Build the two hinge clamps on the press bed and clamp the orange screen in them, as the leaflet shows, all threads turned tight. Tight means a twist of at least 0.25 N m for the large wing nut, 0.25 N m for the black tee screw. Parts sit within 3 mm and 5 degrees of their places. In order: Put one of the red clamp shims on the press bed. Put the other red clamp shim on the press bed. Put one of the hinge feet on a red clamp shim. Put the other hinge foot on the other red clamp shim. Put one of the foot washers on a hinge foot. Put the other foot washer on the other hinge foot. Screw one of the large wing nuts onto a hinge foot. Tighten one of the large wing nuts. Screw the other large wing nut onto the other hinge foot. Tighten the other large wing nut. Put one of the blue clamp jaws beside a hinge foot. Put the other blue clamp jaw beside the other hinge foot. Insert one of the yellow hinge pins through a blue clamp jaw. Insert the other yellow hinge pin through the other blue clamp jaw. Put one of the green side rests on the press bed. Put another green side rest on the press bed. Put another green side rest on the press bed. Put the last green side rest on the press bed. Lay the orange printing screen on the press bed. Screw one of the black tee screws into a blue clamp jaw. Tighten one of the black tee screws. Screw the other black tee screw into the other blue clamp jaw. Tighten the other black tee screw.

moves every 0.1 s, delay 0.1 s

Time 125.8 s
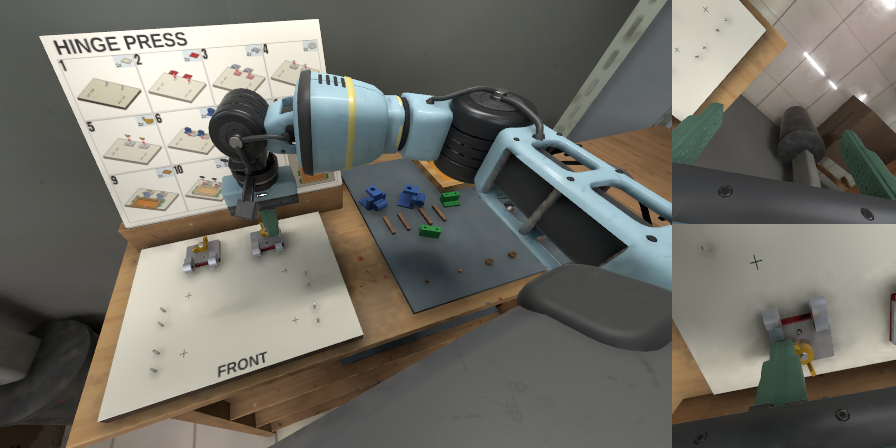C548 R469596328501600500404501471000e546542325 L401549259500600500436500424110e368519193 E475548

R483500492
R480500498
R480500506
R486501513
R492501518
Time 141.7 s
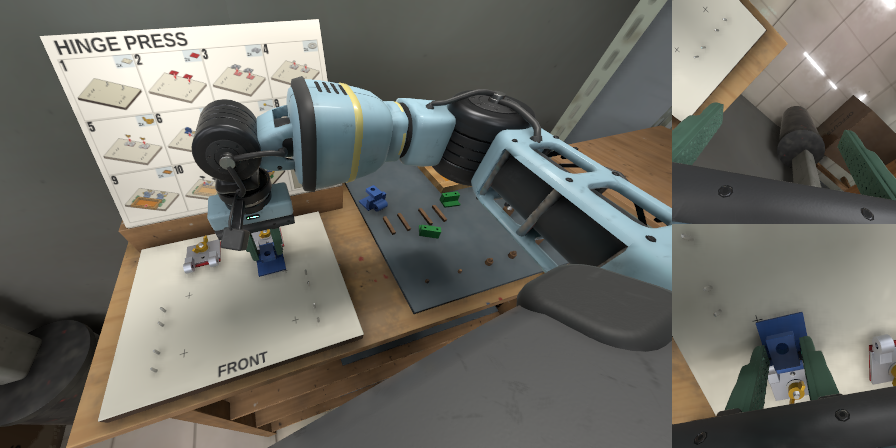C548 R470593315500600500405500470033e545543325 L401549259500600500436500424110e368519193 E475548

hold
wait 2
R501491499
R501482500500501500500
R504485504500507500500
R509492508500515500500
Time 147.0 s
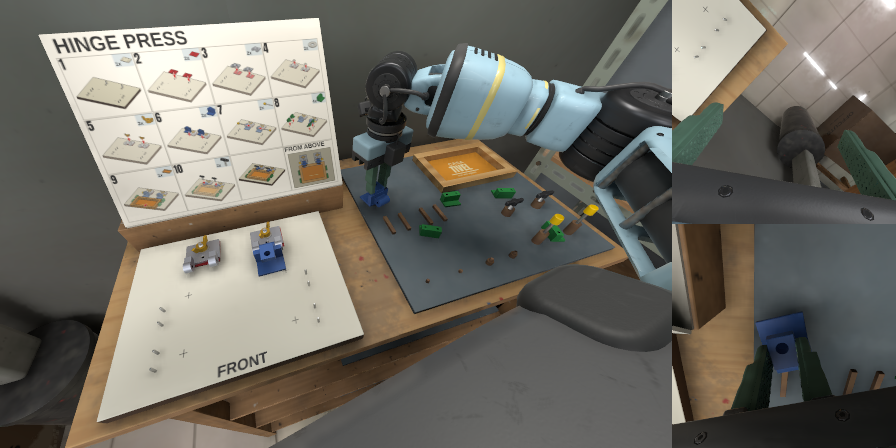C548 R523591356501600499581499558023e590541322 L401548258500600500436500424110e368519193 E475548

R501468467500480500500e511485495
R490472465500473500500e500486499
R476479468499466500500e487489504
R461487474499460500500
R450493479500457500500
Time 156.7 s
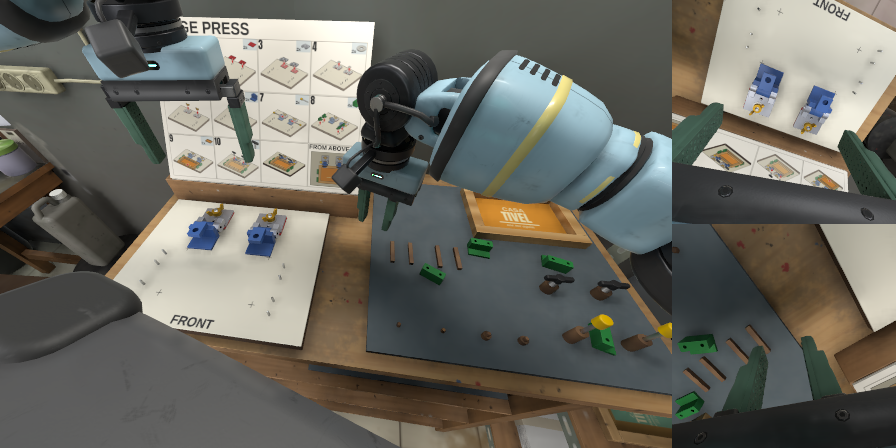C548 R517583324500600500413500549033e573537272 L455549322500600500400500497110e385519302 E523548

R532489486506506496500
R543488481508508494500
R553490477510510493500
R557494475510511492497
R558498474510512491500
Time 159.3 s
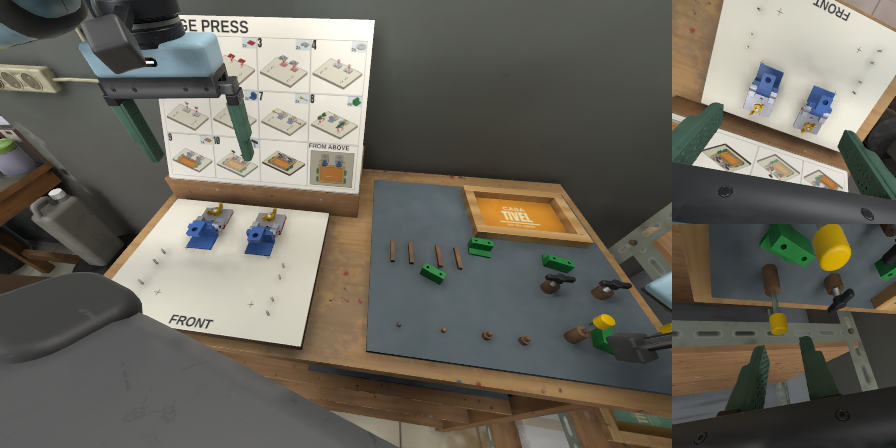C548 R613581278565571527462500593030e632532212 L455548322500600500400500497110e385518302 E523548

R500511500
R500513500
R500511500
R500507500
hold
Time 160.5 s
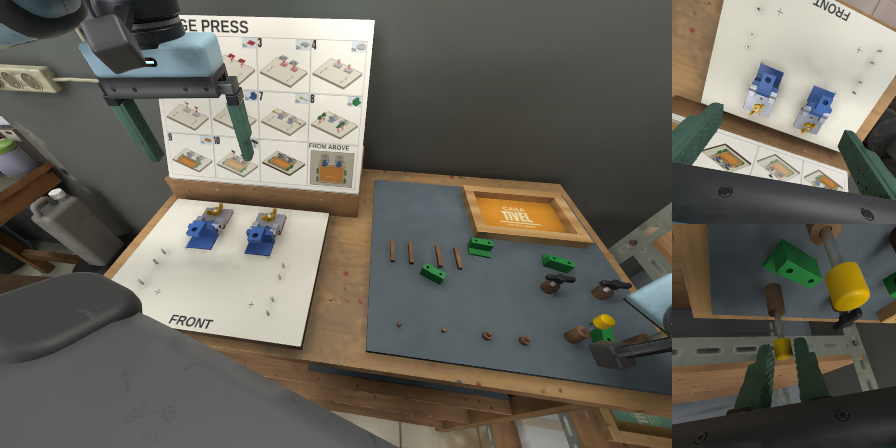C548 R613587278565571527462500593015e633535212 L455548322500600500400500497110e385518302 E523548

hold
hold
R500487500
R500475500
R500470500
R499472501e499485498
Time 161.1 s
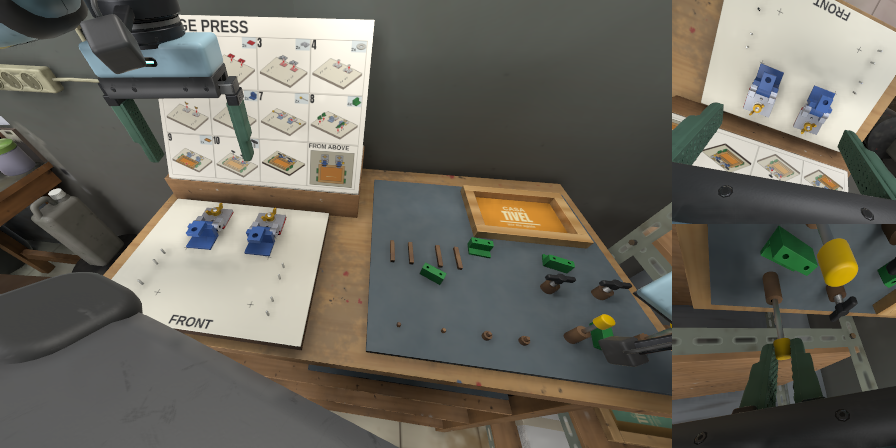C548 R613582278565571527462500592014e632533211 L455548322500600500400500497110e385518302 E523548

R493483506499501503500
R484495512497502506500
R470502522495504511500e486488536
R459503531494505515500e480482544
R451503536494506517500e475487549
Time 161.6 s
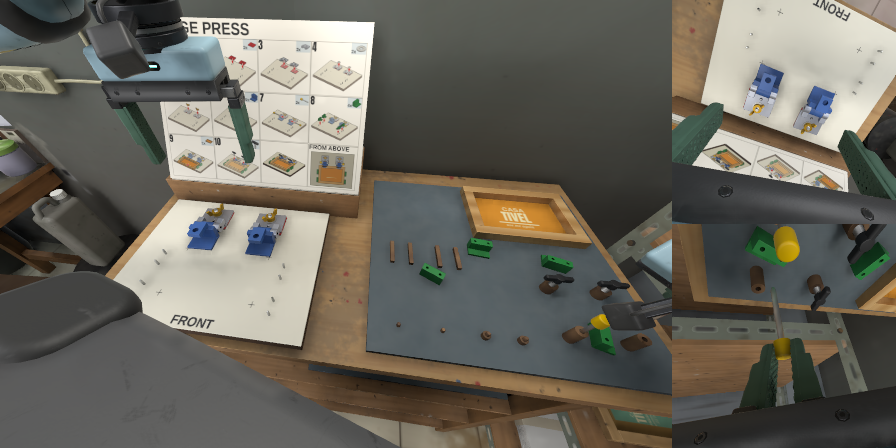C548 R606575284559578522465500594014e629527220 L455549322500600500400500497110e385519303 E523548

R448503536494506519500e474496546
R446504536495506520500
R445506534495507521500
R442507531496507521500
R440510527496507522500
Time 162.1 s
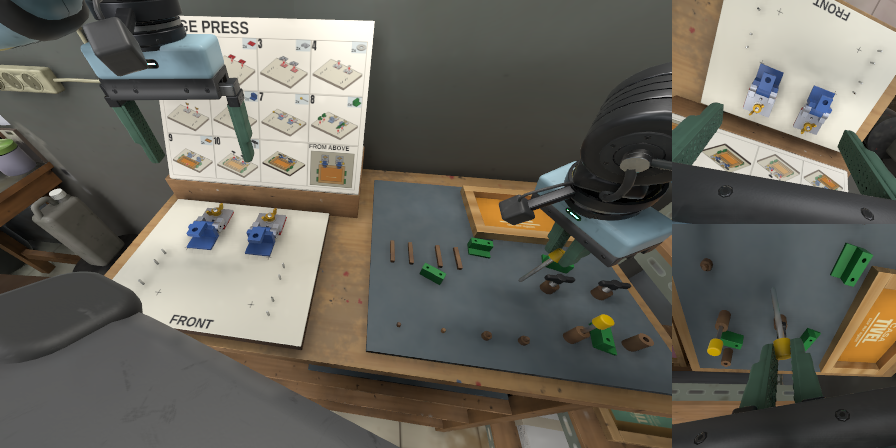C548 R578577303531595506477501597014e615525244 L455548322500600500400500497110e385518302 E523548

R439511524496507522500
R439512524497507522500
R439512524498507523500e475518522
R439512523499507523500
R442511520500507521500
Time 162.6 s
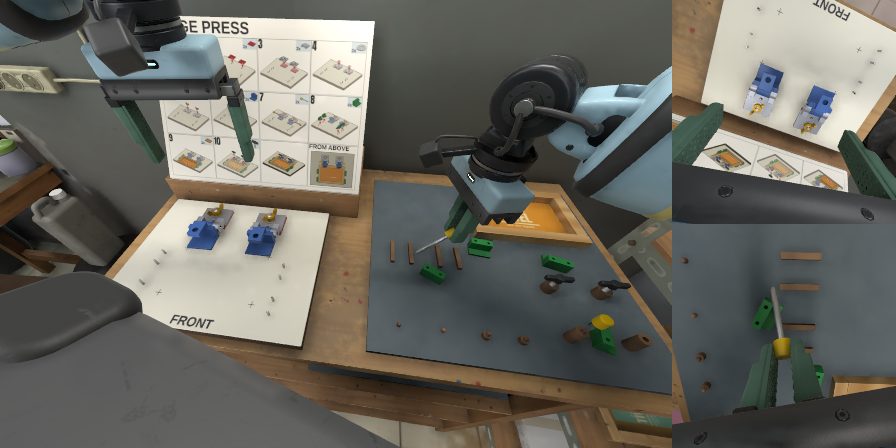C548 R546583317491600497490502599014e600535260 L455549322500600500400500497110e385519302 E523548

R447512516499507519500
R455511511500506517500
R459512506501505515500
R462512504501504514500
R463512503501504514500
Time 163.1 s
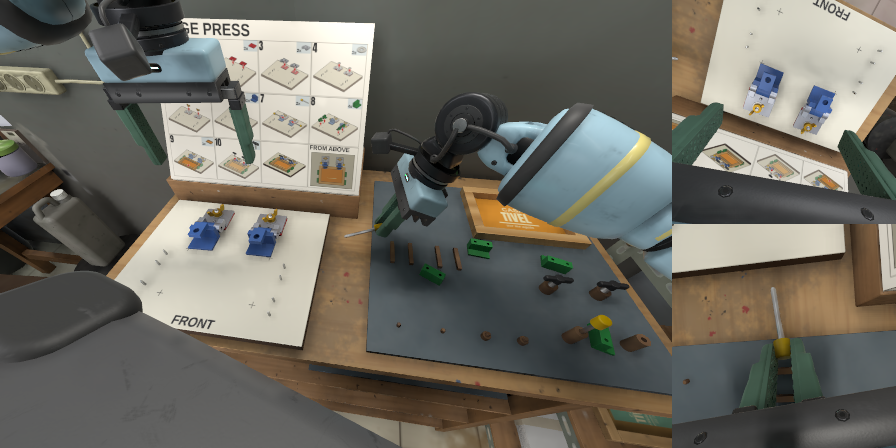C548 R518590324458591499501501600014e590547266 L455549322500600500400500497110e385519302 E523548

R462512503501505514500
R463511503501505513500
R464510503501504513500
R468510503502504512500
R475508502501503509500
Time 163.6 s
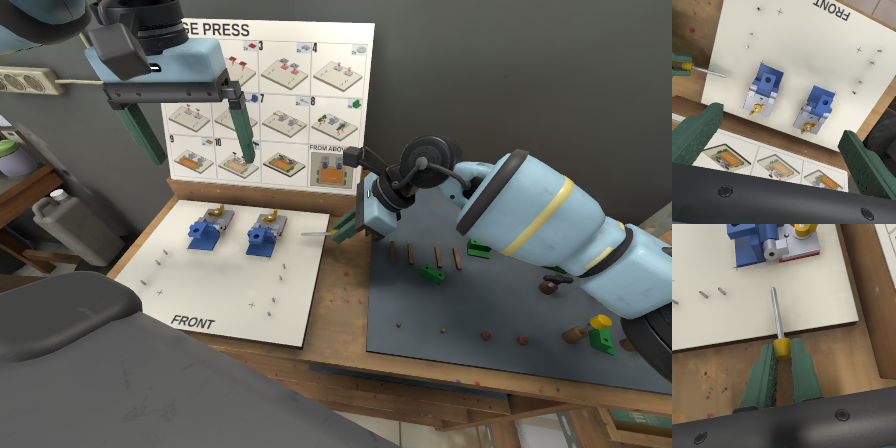C548 R498596326437578504508501600014e584559267 L455549322500600500400500497110e385519302 E523548

R483504501501502506500
R492502501
hold
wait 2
R499501500
R497503500
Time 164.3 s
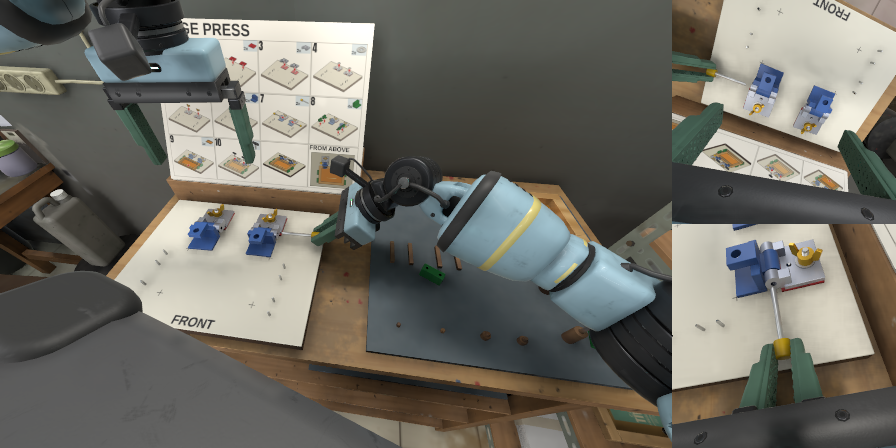C548 R490598327430571508512500599014e581564267 L455549322500600500400500497110e385519302 E523548

R496504501
R496503501
R496502501
R495501500
R495500500
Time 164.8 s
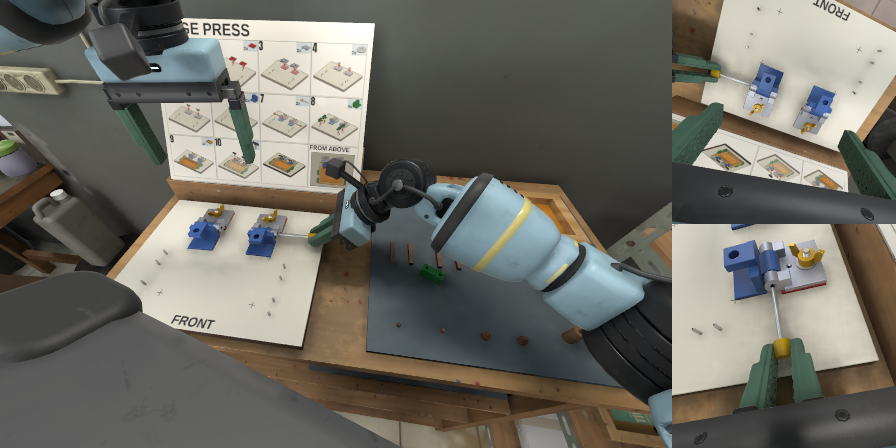C548 R488599327430571508512500599014e579564268 L455549322500600500400500497110e385519302 E523548

R495500501
R494500501
R494500500
R495499500
R495499501
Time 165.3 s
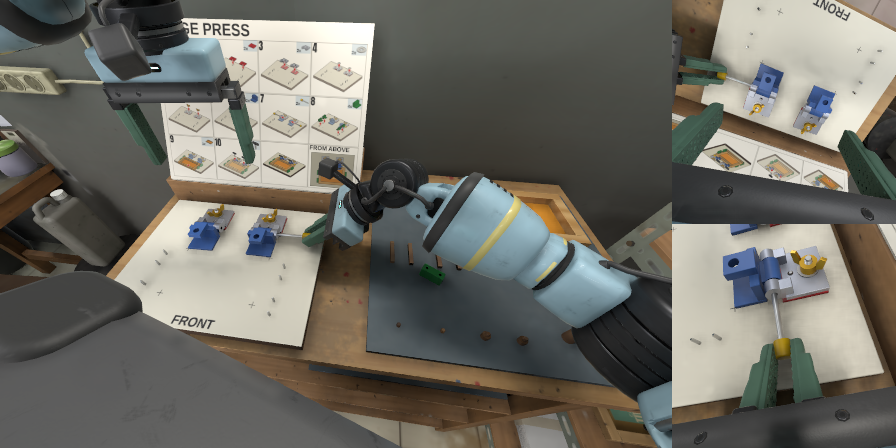C548 R485600327430571508512500599014e577564268 L455549322500600500400500497110e385519302 E523548

R494500501
R494500500
R494500500
R494500501
R495500501
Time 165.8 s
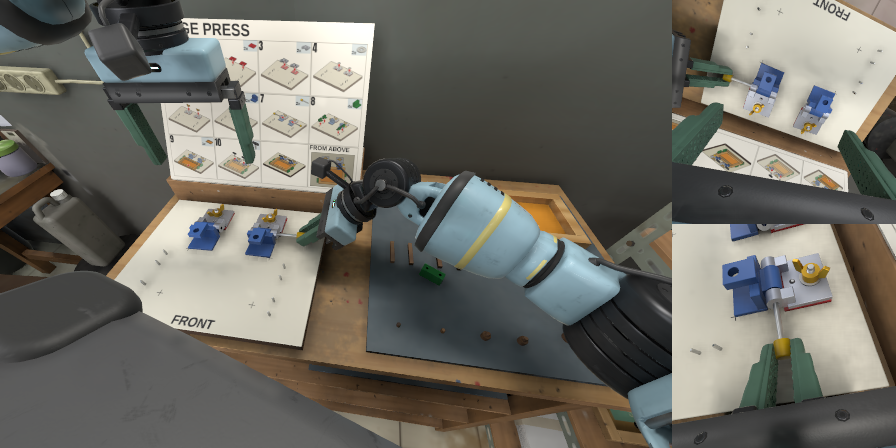C548 R482599328430571508512500599014e575564269 L455549322500600500400500497110e385519302 E523548

R495499500
R495500500
R494500501
R494500501500500501500
R495500501
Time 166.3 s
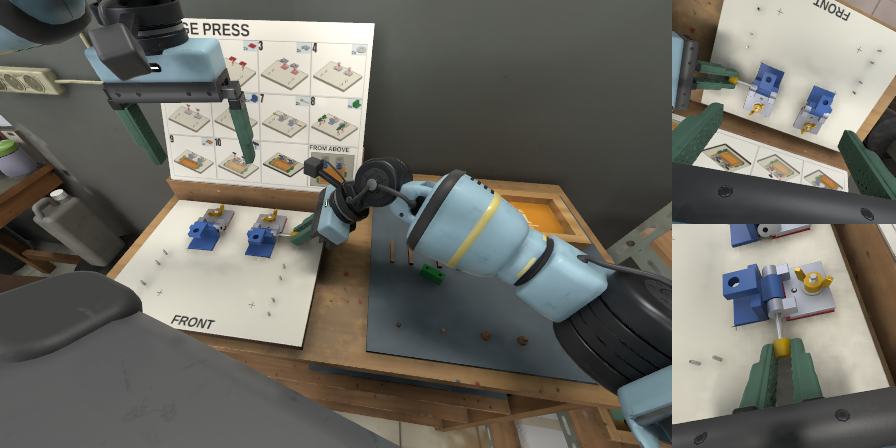C548 R479599328430571508512500599014e572564270 L455549322500600500400500497110e385519302 E523548

R495500500
R494500500
R494500501
R495499501
R495499501
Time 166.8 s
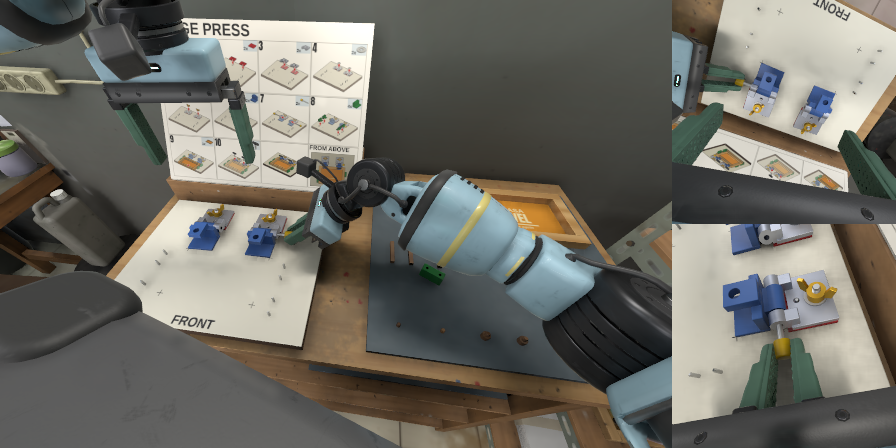C548 R476599329430571508512500599014e570564271 L455549322500600500400500497110e385519302 E523548

R495500500
R494500500
R494500500
R494500501
R495500501
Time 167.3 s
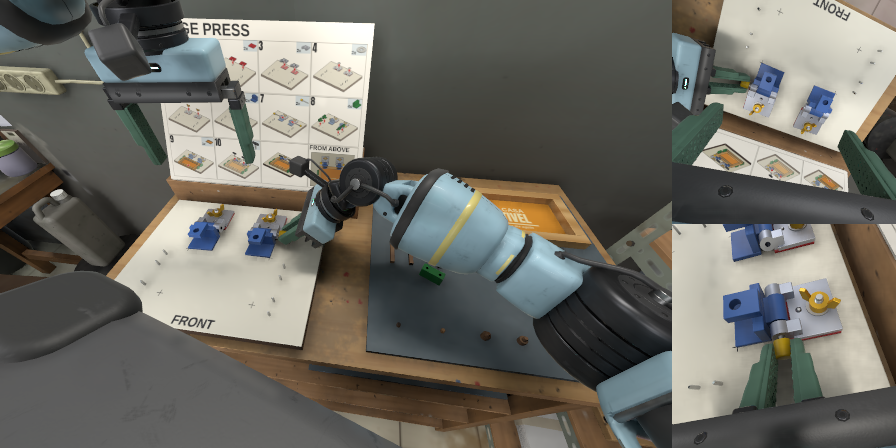C548 R473599329430571508512500599014e567564271 L455549322500600500400500497110e385519302 E523548

hold
hold
hold
R498500500500500500511
hold
hold
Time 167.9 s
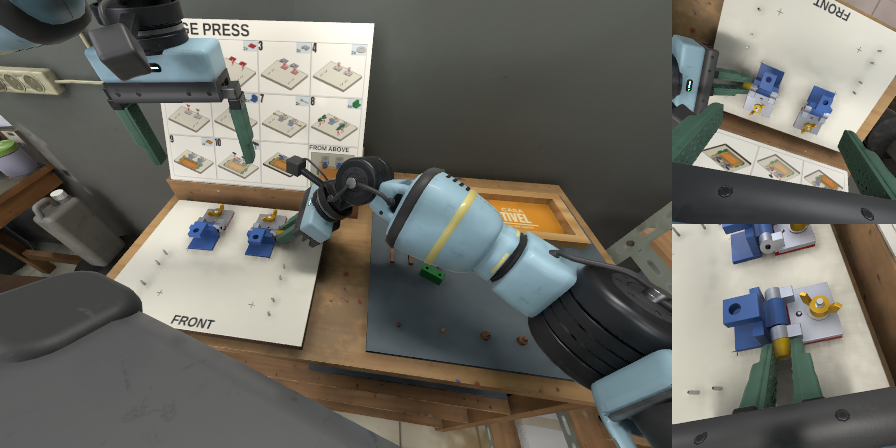C548 R472599329430571508512500599018e566563272 L455549322500600500400500497110e385519302 E523548

hold
hold
hold
R503485499
R507472498
R513474499500498498500
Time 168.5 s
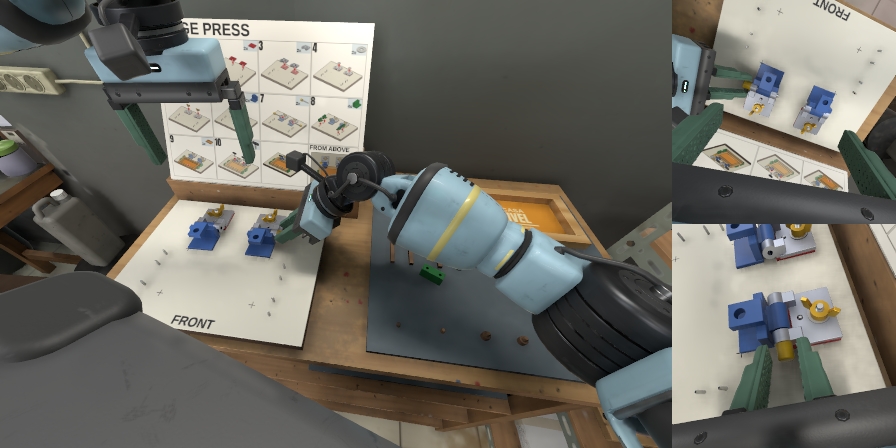C548 R473595329430571508512500599025e567562272 L455549322500600500400500497110e385519302 E523548

R518482498499495497500
R529480498499491494500
R541473497500487491500 L501500500500500500497
R549470495500484489500 L509500497502503500500
R553470495501483489500 L520501494503506500490
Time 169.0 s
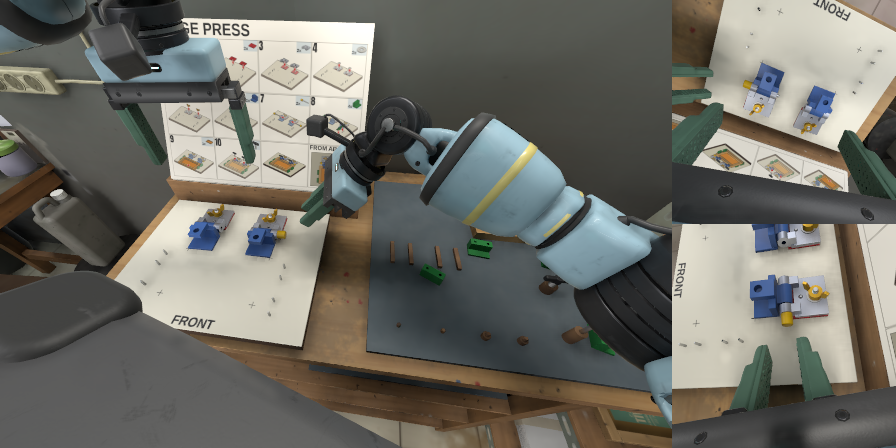C548 R489582328438578498497500600025e572553272 L455549322500600500400500497107e385519302 E523548

R555471496501482488500 L535503491506511500500
R556472496502482488500 L548504488508515499491
R556472496503482488500 L555507486509518498500e539484516
R557471497504482488500 L558511484510519498491e542486516
R556471497504482489500 L559513484510518497500e546488515
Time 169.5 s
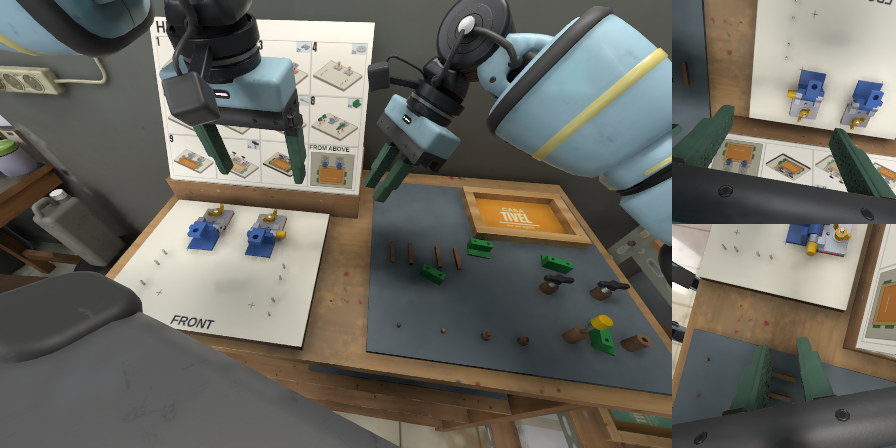C548 R518566325459590484465500594025e579537271 L478551316503599513402500522084e399513309 E523548

R556471497505482489500e511466490 L560514484509518496491e548491514
R556472498506482489500e513461487 L560514484509519495500e549494511
R557471499507483489500e512460484 L561514483509519495492e550496509
R556471499507483490500e512462482 L561514483509519494500e550500506
R555471499508483491500e512468482 L561514483508519493491e549503504
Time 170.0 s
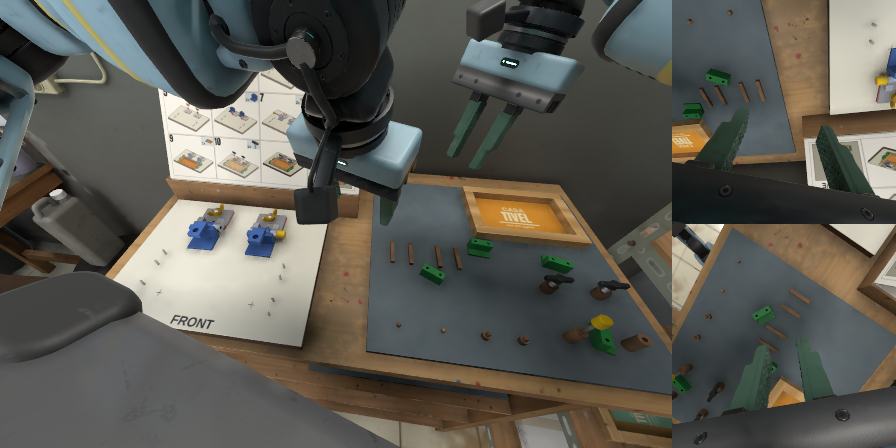C548 R548551324482597485437500577025e585519265 L510559307516595527416499554065e425508316 E523548

R551474499508483492500e512473482 L561514483507519492500e547506502
R547478500507485493500e512480484 L561514483507519492491e546509499
R542482500507487494500 L562514483507519492500e546511498
R535487500506489495500 L562514482507519491491e544513496
R524492500505492496500 L562513482506518491500e540514495
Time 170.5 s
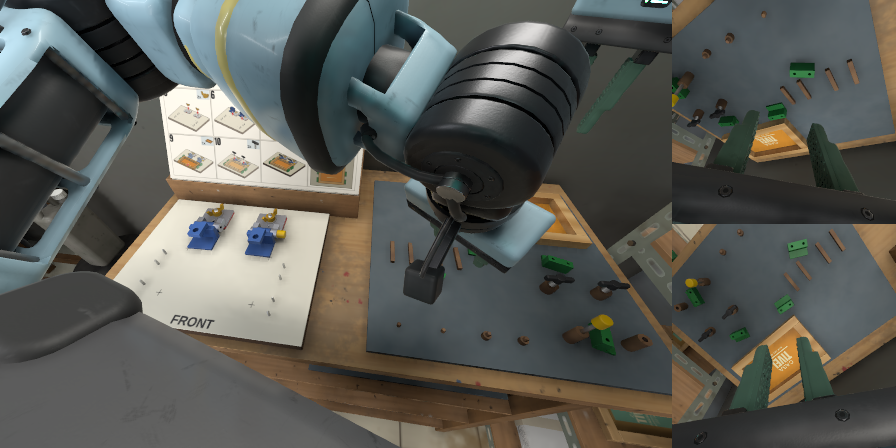C548 R573538324497600495418500557025e592507256 L543566298538588529440500580040e451511317 E523548

R515495501503495498500 L560512482505518491493
R507497501501497499500 L558513483504518490500
L556514484503517490500
L550514486503515491500
L543514487503513493500
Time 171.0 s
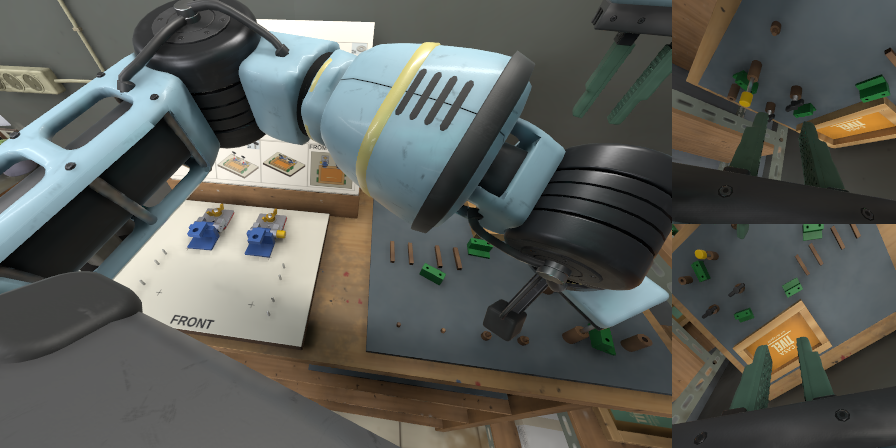C548 R579536324500600499414501551025e594506253 L574573288560578520468501595031e472521313 E523548

L536513489502511494500
L531512491501510494497
L523510494501507495497
L514507497500504497500
L507503500500502498500
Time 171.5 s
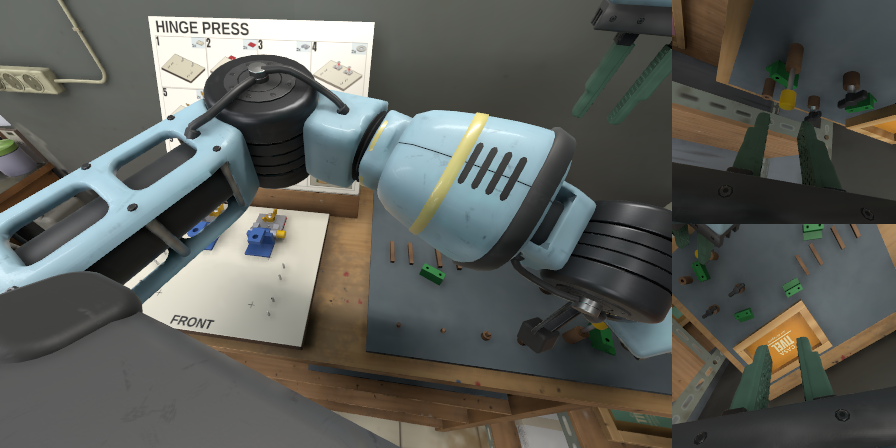C548 R579536324500600499414501551025e594506254 L591580282570571510485500599028e483530309 E523548

hold
L500500501
hold
L500500500500499500500
L500503501500493500500
L500507501500486501500
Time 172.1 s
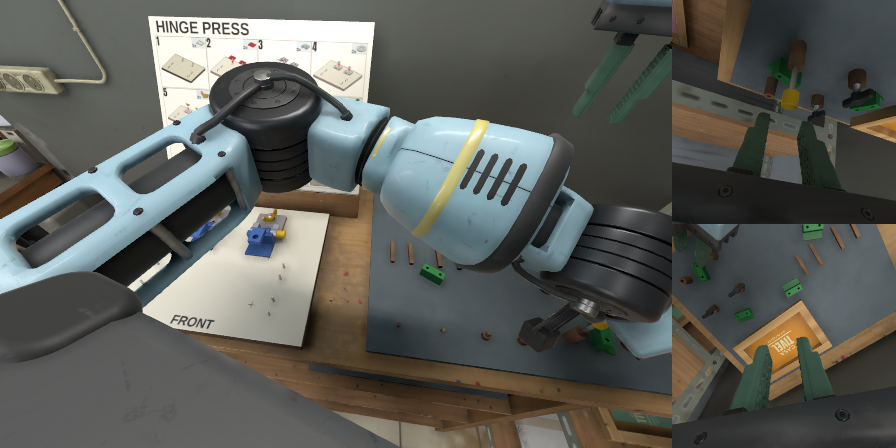C548 R579536324500600499414501551025e594506254 L592580282571570510486500599028e484532308 E523548

L500512501500483501500
L500513501501484500500
L500511501501489500500
L500507501
L500504501
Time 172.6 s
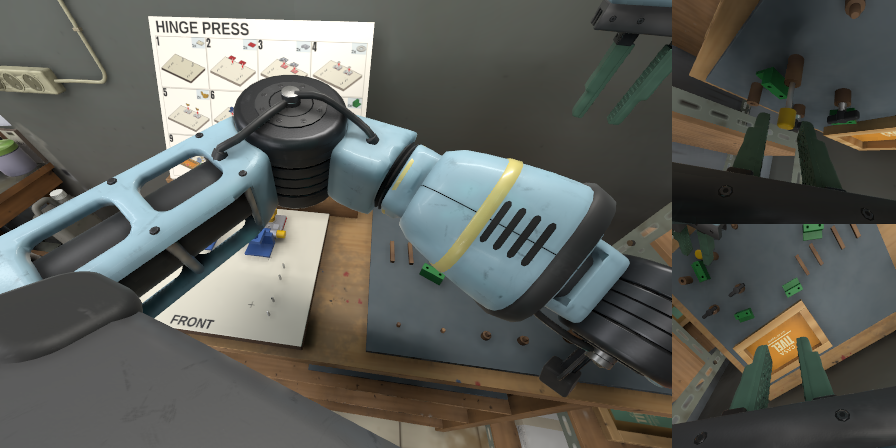C548 R579536324500600499414501551025e594506254 L592586283565571527462500592028e489533304 E523548

hold
hold
L500500499
L500500499500500500472
hold
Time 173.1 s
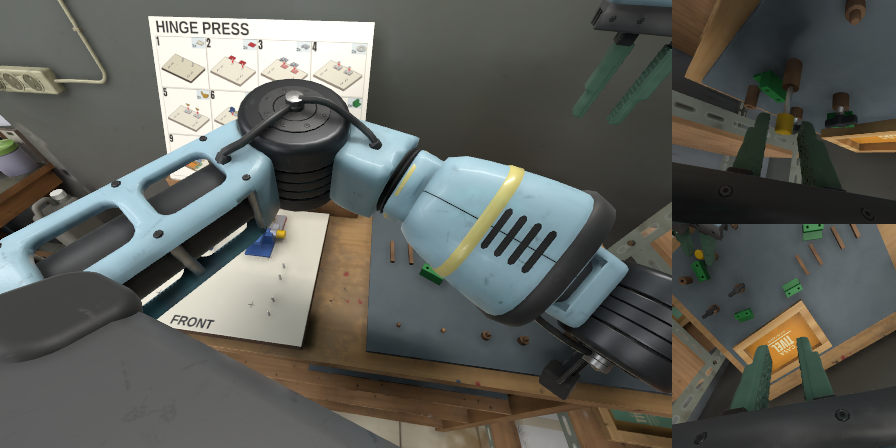C548 R579536324500600499414501551025e594506254 L592587283565571528461499592028e490534304 E523548

hold
hold
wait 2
L500487500
L500475500
L500469500
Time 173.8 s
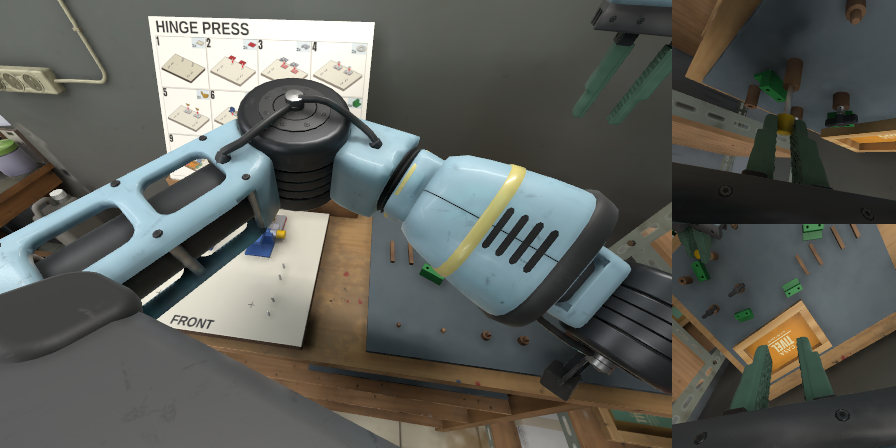C548 R579536324500600499414501551025e594506254 L592585283565571528461500592014e490533304 E523548

L500471500
L500480501
L500490501
L500495500
L500496500
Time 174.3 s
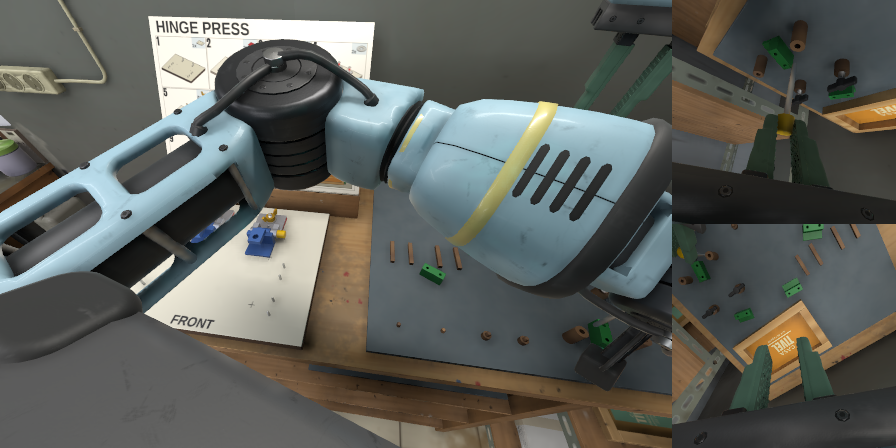C548 R579536324500600499414501551025e594506254 L592573283565571528461499592014e489526304 E523548

hold
L500499500
hold
hold
hold
Le500515504
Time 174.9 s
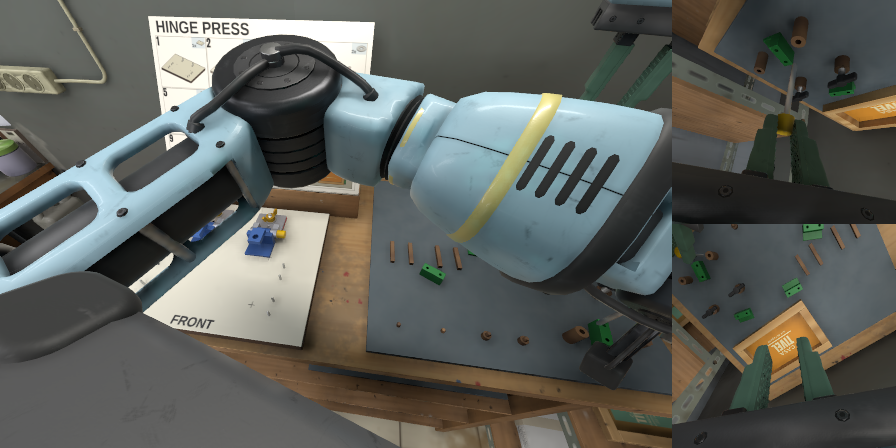C548 R579536324500600499414501551025e594506254 L592572283565571528461500592014e488526303 E523548

Le501528505
Le502532504
L501499500500500499500e501528502
Le502528500
L500500500
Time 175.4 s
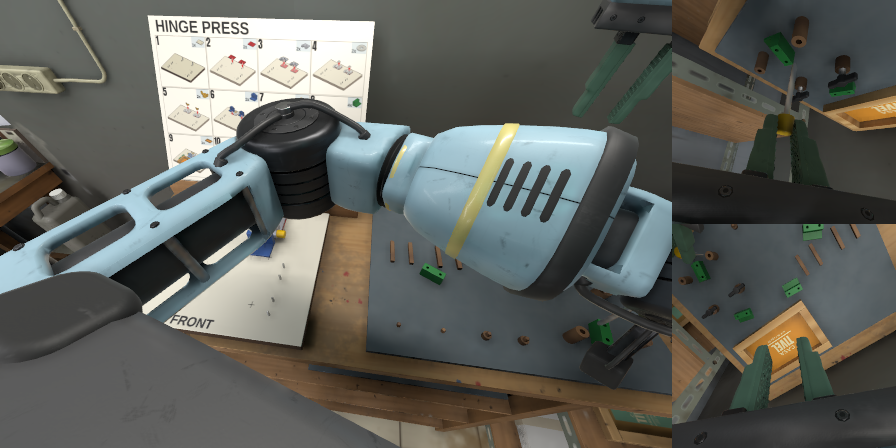C548 R579536324500600499414501551025e594506254 L592572283565571527461500592014e489538305 E523548

Le502509499
hold
hold
hold
hold
B499502503
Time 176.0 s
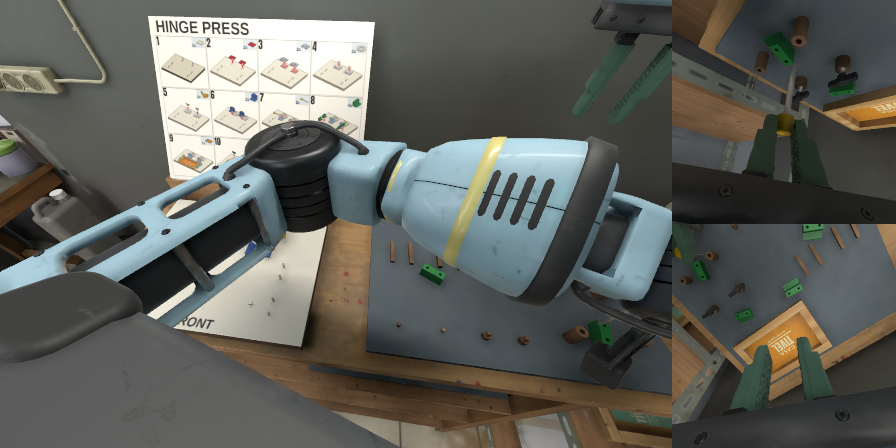C548 R579536324500600499414501551025e594506254 L592571283565570528461500592014e489543305 E523548

B497507511
R499500500 B494514521
B491520531
B489525539
L499499500 B487529545
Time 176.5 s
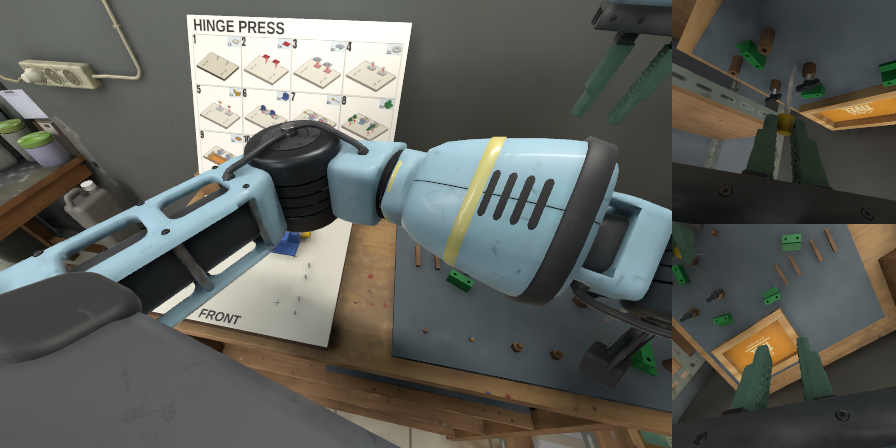C548 R579536324500600499414501551025e597506252 L592572283565570528461500592014e492543305 E523548

B486533549
B485534552
B484534553
B484533552
B486531549
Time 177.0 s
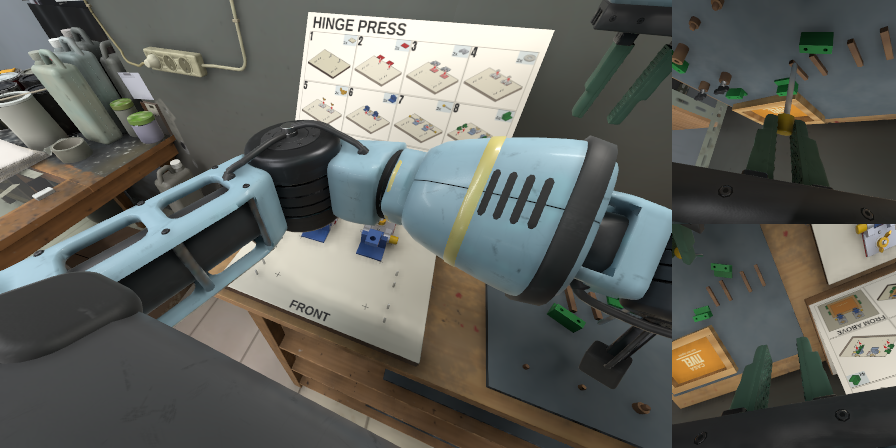C548 R579536324500600498414501551025e598506251 L592571283566570527461500592014e494543305 E523548

B488528544
B490524537
B492518528
B495512518
B497505508
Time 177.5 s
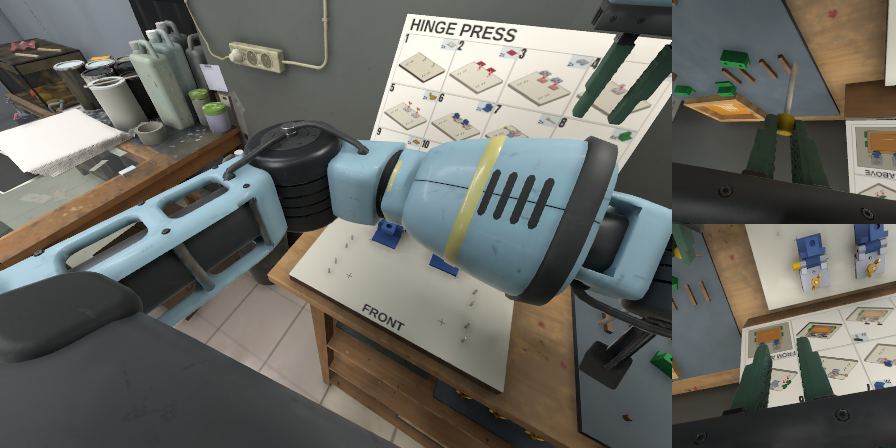C548 R579536324500600498414501551025e596506253 L592571283566570527461500592014e491543305 E523548

hold
hold
hold
hold
hold
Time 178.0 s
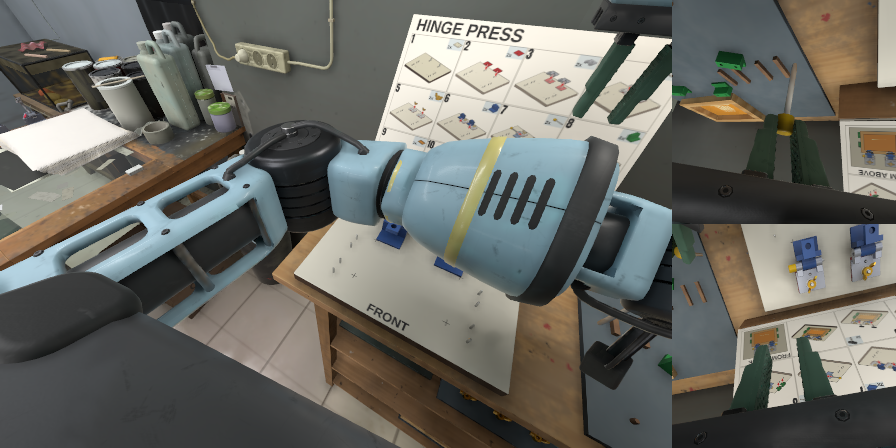C548 R579536324500600499414501551025e594506254 L592571283565570528461500592014e489543305 E523548

E487500
E460500
E426500
E395500
E375500
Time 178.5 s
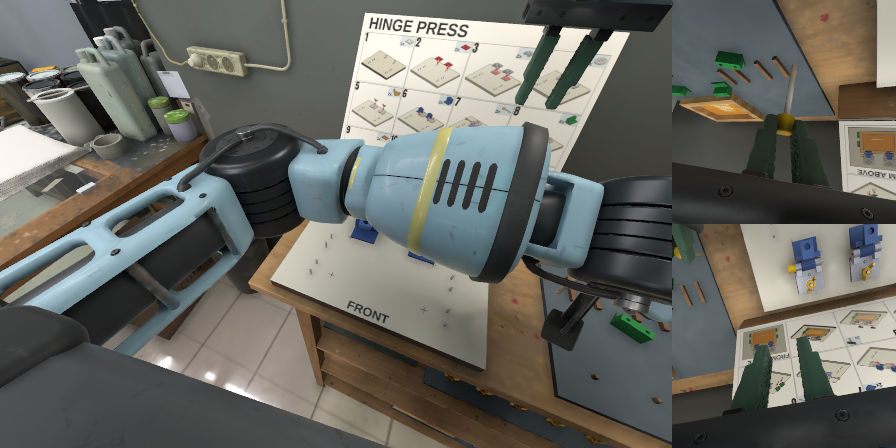C548 R560536337500600499406501534025e588506271 L580571299559570539445500583014e475543302 E512548

E370500
E383500
E410500
E446500
hold
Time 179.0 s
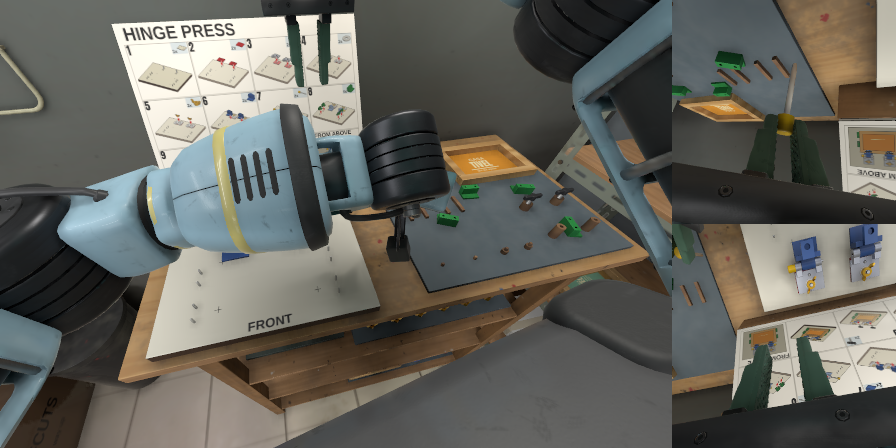C548 R487536352501600499403501474025e548506314 L525571333526570566407500537014e438543275 E477548

hold
hold
hold
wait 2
L490500496496494501500
L478499491491487502500
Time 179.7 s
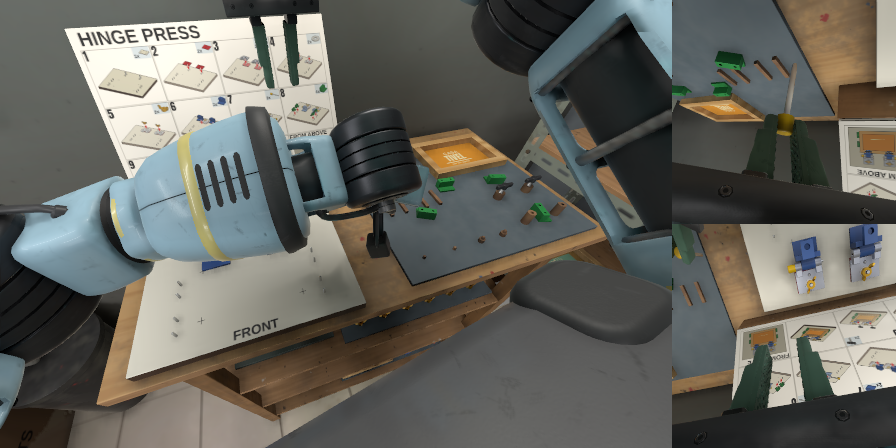C548 R480536351501600499405501469025e543506317 L520571334522570567405500531014e436543271 E474548

L461498483485478503500
L447498477478470502500
L439498472474465499500
L437500470473462496500e476481493
L437504470473461493500e464474487
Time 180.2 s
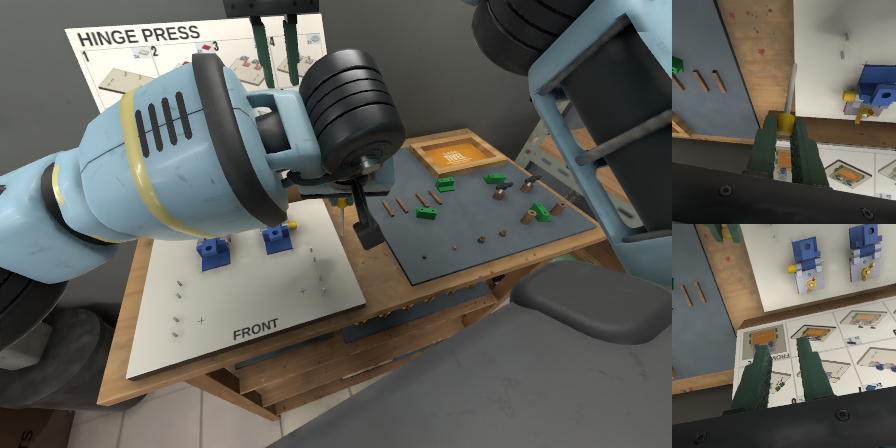C548 R480536351501600499405501469025e543506317 L498571324496589546401502488014e430538270 E474548

L439508472474462489500e458485484
L439513473476462485500e448500478
L441514475478462482500e444512473
R500500500 L443514477481462479500e442521466
L444513482485462477500e443528460
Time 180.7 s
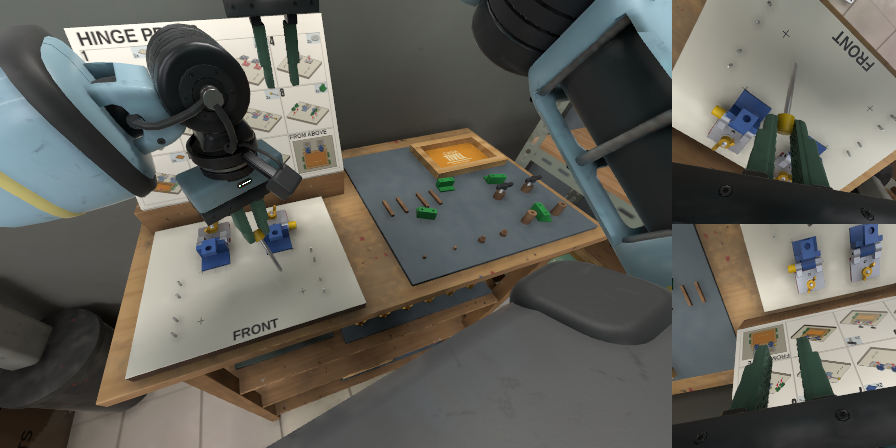C548 R480536351501600499405501469025e543506317 L466575309503600499433501426014e407533260 E474548

L444513492489464477500
L444513502492465476500
L444509513496466476500
L444510517498468477500
L447513518501471480500
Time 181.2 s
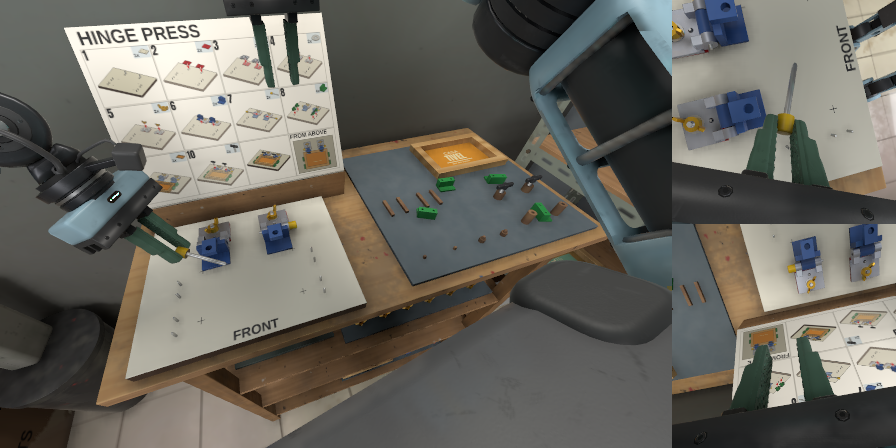C548 R480536351501600499405501469025e544505317 L436581307549587498494501400014e382549238 E474548

L454516517503475483500
L470522512503483489500
L483526507502491494500
L494523503501496497500
L499517501
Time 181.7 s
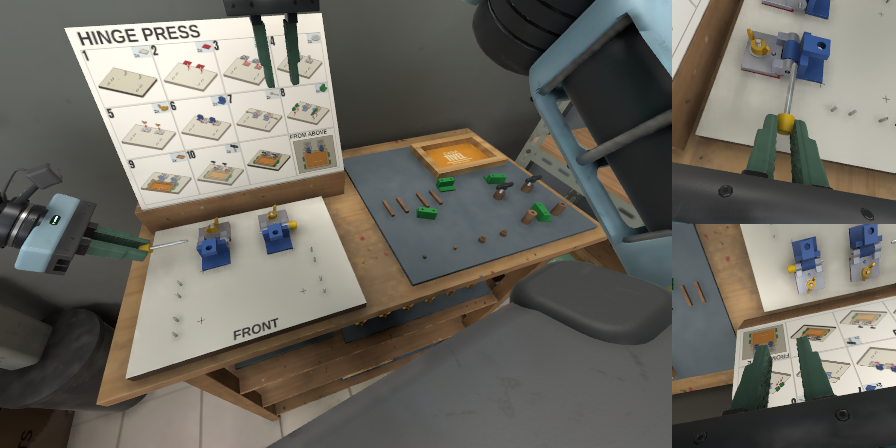C548 R480536351501600499405501469025e544506317 L415591314566571523532500405014e376560225 E474548

L501509500
hold
hold
hold
hold
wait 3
